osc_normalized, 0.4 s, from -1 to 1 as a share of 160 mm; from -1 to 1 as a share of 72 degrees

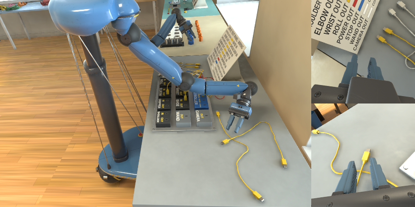R 446 -589 51, -67 -51 -54, -57 82 -5, 30. L 619 260 179, 37 -53 -76, -88 7 -48, 25. Base. Camera -54 -1239 807, 17 78 -60, 96 -28 -9

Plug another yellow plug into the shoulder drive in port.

[-0.025, -0.023, -0.014, -0.001, 0.010, -0.014, 0.37, 0.000, 0.000, 0.000, 0.000, 0.000, 0.000, 0.47, 0.000, 0.000, 0.000]
